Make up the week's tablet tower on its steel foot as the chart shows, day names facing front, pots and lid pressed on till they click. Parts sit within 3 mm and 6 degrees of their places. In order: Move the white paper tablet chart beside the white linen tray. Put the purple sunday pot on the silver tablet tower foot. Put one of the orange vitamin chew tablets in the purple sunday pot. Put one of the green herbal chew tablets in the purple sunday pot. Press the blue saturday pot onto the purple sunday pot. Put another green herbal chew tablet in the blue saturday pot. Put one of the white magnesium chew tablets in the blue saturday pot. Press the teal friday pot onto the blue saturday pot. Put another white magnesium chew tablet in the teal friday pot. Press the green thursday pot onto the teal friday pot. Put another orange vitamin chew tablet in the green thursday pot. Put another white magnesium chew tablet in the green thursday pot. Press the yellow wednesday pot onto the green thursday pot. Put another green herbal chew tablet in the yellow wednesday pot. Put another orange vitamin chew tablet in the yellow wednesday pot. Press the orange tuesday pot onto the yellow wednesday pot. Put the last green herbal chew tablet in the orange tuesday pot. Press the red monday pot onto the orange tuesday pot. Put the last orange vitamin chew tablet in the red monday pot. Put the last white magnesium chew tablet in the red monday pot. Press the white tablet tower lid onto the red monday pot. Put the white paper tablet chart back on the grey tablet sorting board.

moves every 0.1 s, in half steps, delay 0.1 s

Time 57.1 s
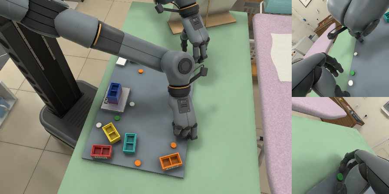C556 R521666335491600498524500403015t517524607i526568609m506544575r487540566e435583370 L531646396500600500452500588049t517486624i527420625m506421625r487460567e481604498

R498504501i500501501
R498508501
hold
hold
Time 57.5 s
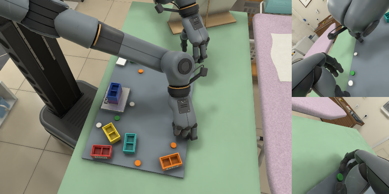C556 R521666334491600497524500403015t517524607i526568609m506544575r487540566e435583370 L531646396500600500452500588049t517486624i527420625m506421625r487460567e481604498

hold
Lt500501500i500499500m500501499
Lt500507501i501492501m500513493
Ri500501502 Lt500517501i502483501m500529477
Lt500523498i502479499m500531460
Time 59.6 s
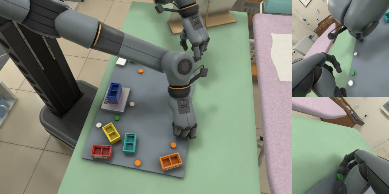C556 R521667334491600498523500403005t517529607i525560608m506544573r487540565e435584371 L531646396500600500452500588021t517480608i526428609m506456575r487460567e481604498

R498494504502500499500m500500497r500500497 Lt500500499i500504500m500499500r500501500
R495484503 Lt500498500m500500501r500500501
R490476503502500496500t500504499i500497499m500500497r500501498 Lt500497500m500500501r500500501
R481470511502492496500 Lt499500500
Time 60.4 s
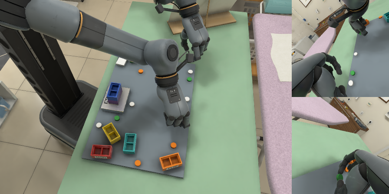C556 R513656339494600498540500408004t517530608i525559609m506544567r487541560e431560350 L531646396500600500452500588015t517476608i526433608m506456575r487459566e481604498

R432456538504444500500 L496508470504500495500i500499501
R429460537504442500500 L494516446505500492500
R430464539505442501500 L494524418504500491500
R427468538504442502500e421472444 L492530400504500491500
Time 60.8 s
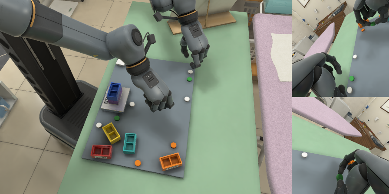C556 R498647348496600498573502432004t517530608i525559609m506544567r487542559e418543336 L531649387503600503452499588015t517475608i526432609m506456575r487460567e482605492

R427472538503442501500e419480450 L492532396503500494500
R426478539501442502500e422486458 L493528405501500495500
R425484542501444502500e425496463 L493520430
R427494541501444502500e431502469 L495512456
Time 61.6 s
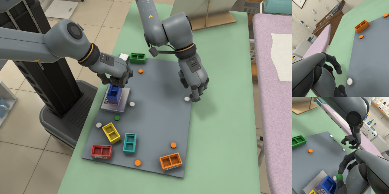C556 R468643364497600497600503503004t517530608i525559609m506544567r487542559e388541319 L529656363508600505452500588015t517475608i526432609m506456575r487460567e480605465

R496520500
hold
hold
hold
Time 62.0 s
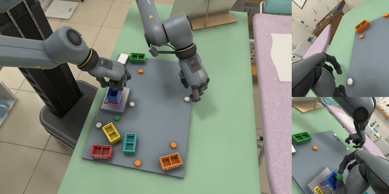C556 R467647364497600497600503505004t517530608i525559609m506544567r487542559e387545318 L529656363508600505452500588015t517475608i526432609m506456575r487460567e480606465

R497504502 L498520497
R496508505 L495540491
R496512505 L496546493
R498512504 L498538497
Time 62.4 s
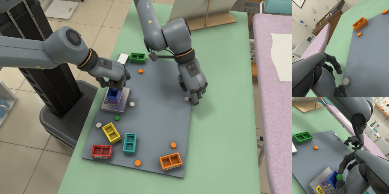C556 R467648365497600497600503505004t517530608i525559609m506544567r487542559e387546318 L528662361508600505452500588015t517475608i526432609m506456575r487460567e479607464

R498510501 L499530498
R498508501 L498520501
L498510501
hold
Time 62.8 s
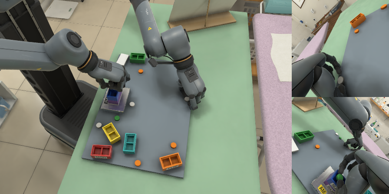C556 R466650366497600497600503505004t517530608i525559609m506544567r487542559e387548317 L528666361509600504452501588014t517475607i526433608m506456575r487460567e477608462

Li500499501
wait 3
Lt500501501i500498502
R502500496
hold
hold
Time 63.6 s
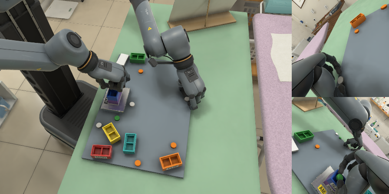C556 R466650365497600497600503505004t517530608i525559609m506544567r487542559e387548317 L528666361509600504452501588014t517475607i526433608m506456575r487460567e477608462

R500502500 Li500497502
hold
Rt501502499i500498499 L498508501t500496500i500504501
Rt499500500i500499500 L498504501t500495500
Rt500499500i500501500 Li500505500
Rt500498500i500502500 L499502503i500505500
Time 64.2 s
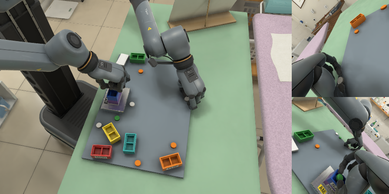C556 R466650365497600497600503505005t516530608i525559609m506544567r487542559e387548317 L528666361508600504452501588009t517472607i525436609m506456575r487460567e477608462

Rt501495500i501507500m500500503r500499503 Li500504500
Rt501494500i501508500m500500505r500499505 Lt500499500i500504500
Rt501497500m500500506r500499505 Lt500501500i500501500
Rr500500504 Lt500499499i500501499m500500497r500500498
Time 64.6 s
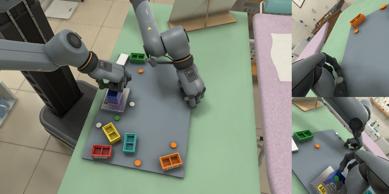C556 R466650365497600497600503505013t517525608i526566609m506544571r487541563e387548317 L528666361508600504452500588006t517470607i525440609m506456575r487460567e477608462

R502496499m500500503 Lr500500497
R501488497502500499500r500500502 Lt501497499i500503499m500500497r500500497
R502480492502496499500 L500498500m500500497r500500497
R506474483502490499500 L498492501501500502500m500500497r500500497
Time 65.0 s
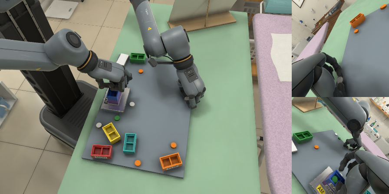C556 R466648365497600498600503506014t517525608i526568609m506544575r487541566e387547317 L528666361508600504452500588005t517470607i525441608m506456572r487460564e477608462

R511476468502476499500 L495484499500500504500m500500497r500500497
R515484454502458499500 L490476499t500497499i500503499m500500497r500499498
R518494448502446499500 L477468500500502504500
R520500444502444499500 L457458498500502504500r500499499
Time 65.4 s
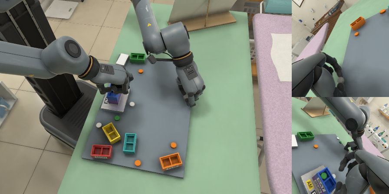C556 R469644357499600498596502529014t517525608i526568609m506544575r487540567e384541318 L526662361506600505452499588005t517470607i525441609m506456568r487459560e478607463

R522502443502444499500e554462529 L438450497500502504500t501498500i500502499
R523504445502444499500e555488523 L422446497500502504500m500500501e502504522
R520508447503442501500e546520510 L413446498500504504500t501497499i500503499r500500501
R517514446501442502500e538546501 L407450496500504504500
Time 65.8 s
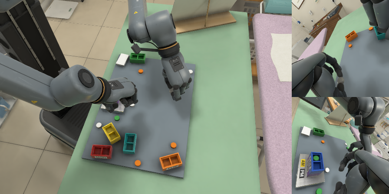C556 R474645344501600499575500566014t517525608i526568609m506544575r487540567e393534323 L512651361503600504454498589005t517470607i525441609m506456568r487458560e478609467

R516516444501444502500e533564497 L404456494500504504500m500500499r500500499
R518516443501444502500e535574500 L402462495502504503500r500500499
R519516445501444502500e542582508 L400468496501504502500
R520518447498444501500e547592517 L397474495501504502500
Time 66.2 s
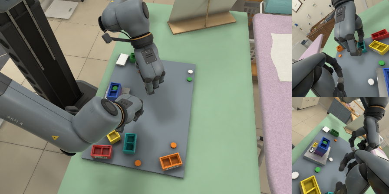C556 R478648332500600500540500592014t517525608i526568609m506544575r487540567e401547323 L491642360501600504457497590005t517470607i525441609m506456567r487458559e477611469

R517518450498452501500e545592525 L400490496501504502500
R512514458500468500500e536580525 L407510496
R509508472500484500500 L431524497500502500500
R504502486498494501500 L461532497500502500500
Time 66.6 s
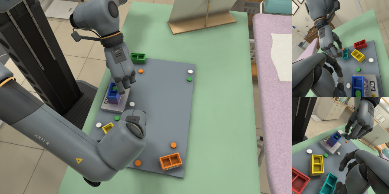C556 R481652323500600501510499600014t517525608i526568609m506544575r487540567e410566327 L470642359501600504459497591005t517470607i525441609m506456567r487458559e472615467

L484530500
Lt500497500m500500501r500500501
hold
R500500500
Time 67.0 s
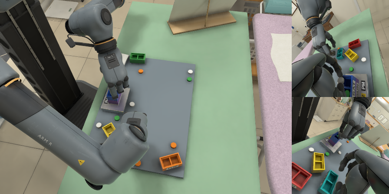C556 R481652322500600500508500600014t517525608i526568609m506544575r487540567e412568329 L467646359501600504459496591005t517470608i525441609m506456567r487458560e470617467

Lm500500501
hold
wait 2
R499500503
hold
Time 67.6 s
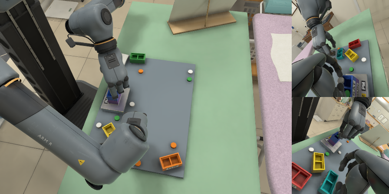C556 R481652322500600500508500600014t517525608i526568609m506544575r487540567e412568329 L467646359501600504459496591005t517470608i525441609m506456568r487458560e470617467

hold
hold
Rt500499501i500502502m500500501
Rt499494508i501509510m500501512
Rt499481515i502523516m500515534
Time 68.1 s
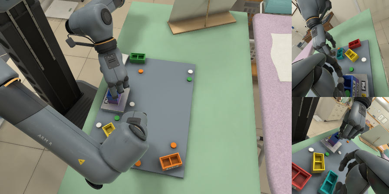C556 R481652322500600500508500600015t517524609i526569611m506544576r487540567e411568329 L467646359501600504459496591005t517470608i525441609m506456568r487458560e470617467

Rt500471513i503530511m500537544
Rt501471505i502524503m500557534
Rm500548514
Rt500491499i501506499
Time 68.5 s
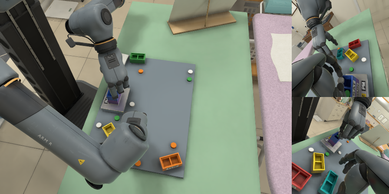C556 R481652322500600500508500600086t517493623i529602624m506590625r487540567e411568329 L467646359501600504459496591005t517470608i525441609m506456568r487458560e470617467

Rm500510499
hold
R499500498t500508501i499494501m500497500
R489504493t500510501i499489501m500490500 L496504500
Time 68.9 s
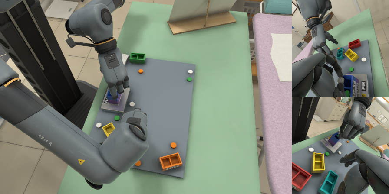C556 R481652322500600500508500600096t517488622i529606624m506606624r487540567e411568329 L467646359501600504459496591005t517470608i525441609m506456568r487458560e470617467

R479512487501498497500t500509501i499489500m500487500 L493508500
R482520490t500507500i500495500m500495500 L492512498
R494526497t500505500i500496500m500495500 L492512498
R500524500t500505500m500498500r500500499 L496512500
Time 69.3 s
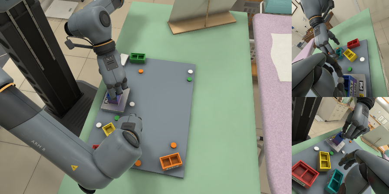C556 R478655320501600500508500600078t517500623i528594625m506595624r487540567e409569327 L465648359501600504459496591005t517470608i525441609m506456568r487458560e469617467

R501522502t500501500i500498500r500499500 L501510502
R501516502m500498500r500500501
R500512500r500500501
R500508500
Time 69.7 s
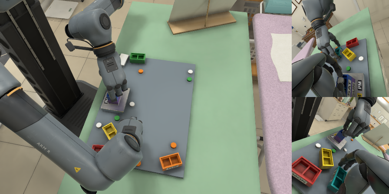C556 R478659320501600500508500600073t517502623i528591625m506592624r487540567e410573329 L465650359501600504459496591005t517470608i525441609m506456568r487458560e469618467

hold
hold
Rt500504500i500497500m500498500 Lt502498499i500502499r500500501
Rt500506500i499495500m500495500 Lt501499500i500501500r500500501
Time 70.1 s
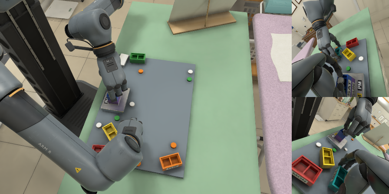C556 R478660320501600500508500600073t517502623i528591625m506592624r487540567e411574329 L465650359501600504459496591005t517470608i525441609m506456568r487458560e469618467

Rt500506500i499495500m500495500 Lt500501500i500499500r500500499
Rt500506500i499495500m500495500 Lt499501500r500500499
Rt500505500i500495500m500495500 Lt499503500i500496500m500500501r500501500
Rt500505500i500495500m500495500 Lt500507500i501491500m500500503r500501503
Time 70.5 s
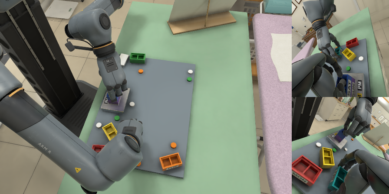C556 R478660320501600500508500600059t517509623i527585625m506585624r487540567e411574329 L465650359501600504459496591006t517471608i525440609m506456569r487458560e469618467

Rt500505500i500495500m500495500 Lt501505500m500500505r500501505
Rt500501500i500499500m500499500 Lt501502500
Rt500506500i500498500m500499500r500500498 Li500499500m500500503r500500503
Rr500500497 Lr500500502
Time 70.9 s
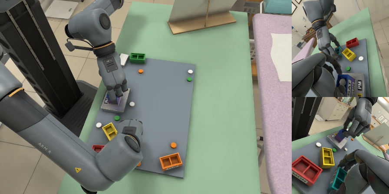C556 R478660320501600500508500600055t517510623i527582625m506583625r487540567e411574329 L465650359501600504459496591015t517476608i526432609m506456573r487460565e469618467

Rm500498500r500500497
Rt500506500i500497500r500500497
Rr500500497
Rr500500497
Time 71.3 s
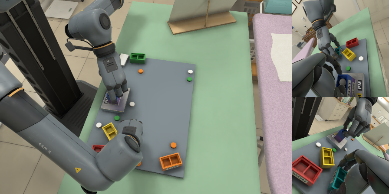C556 R478660320501600500508500600055t517512624i527582625m506583625r487540563e411574329 L465650359501600504459496591015t517476608i526432609m506456574r487460566e469618467

hold
Rt501508500i500496500m500496499r500501498
R500494500t502520497i499490499m500490498r500501499 L501492502
R498486501t503533493i499483498m500484496r500501499 L501484506498500501500
R499476503t503539489i498480497m500481495r500501498 L505476516497502499500
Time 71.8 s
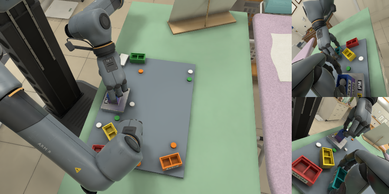C556 R478660320501600500508500600053t517512624i527582625m506583624r487541560e411574329 L465649359501600504459496591015t517476608i526432609m506456574r487460566e469618467

R498468508m500481495 L511472531497506499500
R495448524500502500500t504539489i498478496m500479495r500501498 L522474557498516501500
R490434543500506500500 L533480583497526502500
R484432567500508500500r500501499 L537492599497530502500
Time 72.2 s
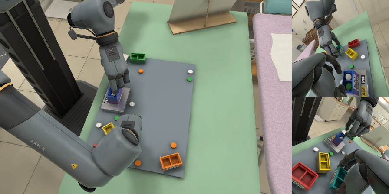C556 R478653322501600500508500600051t516514624i527582625m506582624r487542558e408565326 L468644366501600502465498594015t517475608i526432609m506456574r487460566e471617475

R477440588501508502500 L538502603498532501500
R474452599503508501500 L538512603500532500500
R474468601503508501500 L538518600500532500500
R473482604503508501500e477462497 L539524598501532502500
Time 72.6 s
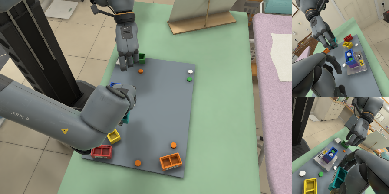C556 R473640339501600499514500599051t516514624i527581625m506582624r486543557e398549321 L476644387501600500487500599015t517475608i526432609m506456574r487460566e474611500

R474490601502508499500e487468501 L538528592501530502500
R480500581 L529528569501522502500
R486506555501502502500 L517526545503512501500
R492506526 L508518521502506499500
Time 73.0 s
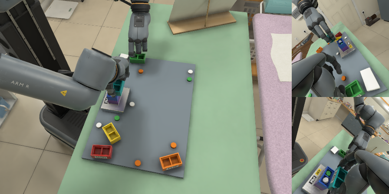C556 R468637360501600499520500598051t516514624i527581625m506582624r486543557e395542321 L484649406500600499508501600015t517475608i526432609m506456574r487460566e474600518

R497502506 L503506505500502500500
R498500501502500499500
R500500500
L500500500
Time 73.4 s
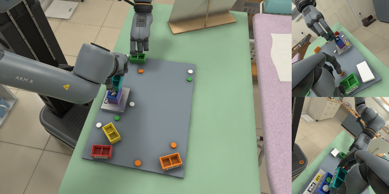C556 R467638364500600500520500598051t516514624i527581625m506582624r486543557e395542321 L485651409500600500511500599015t517475608i526432609m506456574r487460566e473599521

R499500498
R499500494t506539489r500500499
R498500492
R498500492
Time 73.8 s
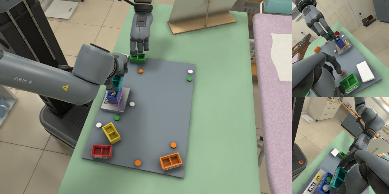C556 R467638363500600500520500598051t517514624i527581625m506582624r486543557e395543321 L485652409500600500511500599015t517475608i526432609m506456574r487460566e473599520

hold
hold
hold
Lt502499500i500497501m500500501
Lt522487503i502481507m500498514r500501505
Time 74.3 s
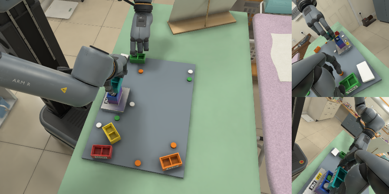C556 R467638362500600500520500598051t518514624i527581625m506582624r486543556e394543321 L485652409500600500511500599015t517475608i526432609m506456574r487460566e473599520

Lt542468497i504455506m500475542r500494530
Lt545451483i506437490m500425544r497455552
Lt525442469i505452484m500397510r493411534
Rt503540488 Lt496450468m500419483r492409500
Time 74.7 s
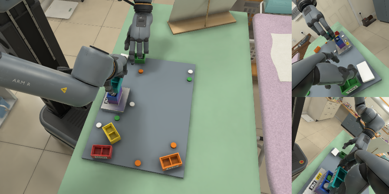C556 R467638362500600500520500598051t518514624i527581625m506582624r486543556e394543321 L485652409500600500511500599030t567437601i531374611m506407626r486436614e473599520

Lt487470480i501491492
Lt493491495i500497497m500496496
Lt498506506i498517515m500522515r500498498
Lt495521512i494550528m500566519r503533516
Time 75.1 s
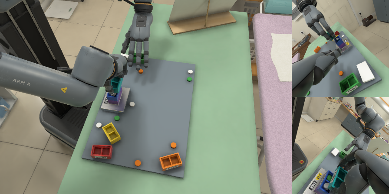C556 R467638362500600500520500598051t518514624i527581625m506582624r486543556e394543321 L485652409500600500511500599027t561400576i533361600m506352607r479361602e473599520

Lt484533511i492580523m500595487r507581506
Lt472542503i493568508m500577459r507590466
Lt470538495i496540498m500537458r504558449
Lt481522494
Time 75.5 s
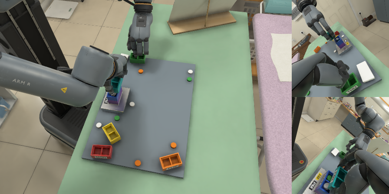C556 R467638362500600500520500598051t518514624i527581625m506582624r486543556e394543321 L485652409500600500511500599000t539438587i524442627m506453591r487454591e473599520

Lt489510495i500504499m500502493
Lt497501497i500502499m500500495r500500496
R496500493 L497494495500498500500t498502499i500503499m500500496
R490500476 L492480482500494500500t499501499m500500497
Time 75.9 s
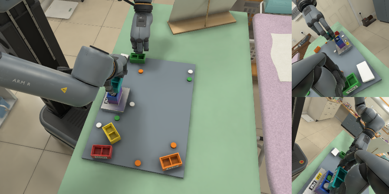C556 R467638362500600500520500598051t518514624i527581625m506582624r486543556e394543321 L485651409500600500511500599000t525455582i524449625m506456577r487460567e473599520

R482504450 L484470461500488500500t498501498i500504499
R474506425 L472466433500478500500
R468508410 L463468413500472500500
R467510404498500501500 L459472403500470500500
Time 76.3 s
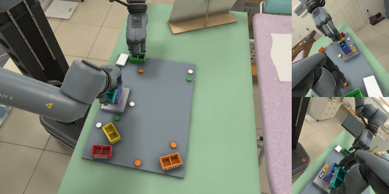C556 R463639350501600500520500598051t518514624i527581625m506582624r486543556e389544319 L480645398500600500498500600000t523456580i524452624m506456575r487460567e475603514

R464512403 L459478403500468500500
R465512405 L460482405500468500500
R467514408 L460486405500468500500
R468516410 L460492405499468498500
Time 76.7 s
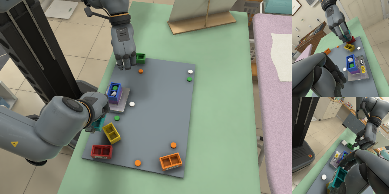C556 R455641329500600500520500598051t518514624i527581625m506582624r486543556e382546316 L472641377499600501475499597000t523456580i524452624m506456575r487460567e475613491

R472518421 L465498416499474498500
R482520446 L474506441499484498500
R490516471 L486510469497492499500
L494506490
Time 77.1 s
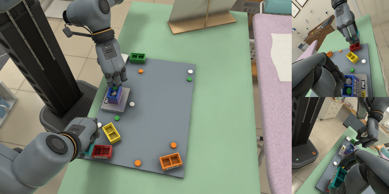C556 R450646314500600501520499598051t518514624i527581625m506582624r486543556e380551315 L465641361500600501460499591000t523456580i524452624m506456575r487460567e471617470

R501500502
L499500503500500500500
hold
hold
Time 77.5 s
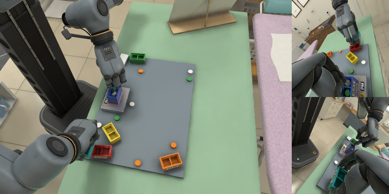C556 R450646314500600500520500598051t518514624i527581625m506582624r486543556e381552315 L465641361500600500459500591000t523456580i524452624m506456575r487460567e470617469

hold
L498510501
Rt503539488m500480495 L497520502
L498522501
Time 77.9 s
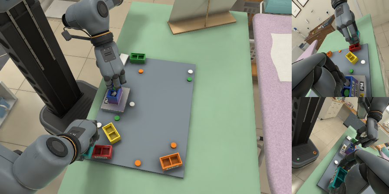C556 R450646314500600500520500598051t518514624i527581625m506582624r486543556e381551315 L464643361500600500459500591000t523456580i524452624m506456575r487460567e470617469

L500516500
L500510500
hold
L502502499
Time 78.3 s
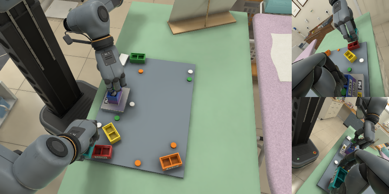C556 R450646314500600500520500598051t517514623i527581625m506582625r486543556e381551315 L464646361500600500459500591000t523456580i524452624m506456575r487460567e469618470

L503500498
L505500497
L508500498
L508500498
